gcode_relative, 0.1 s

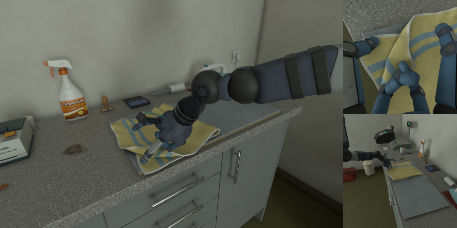R 238 263 953, 40 45 -80, 75 -67 0, 50, tips 0 -59 147, 86 0 147, 0 8 147, 21 0 94. Base. Camera -193 299 1267, 88 -18 -43, -22 -97 -5

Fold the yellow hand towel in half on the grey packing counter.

G91 G1 X-7.6 Y3.8 Z10.5 A0.3 B-0.5 C1.3 S50.0
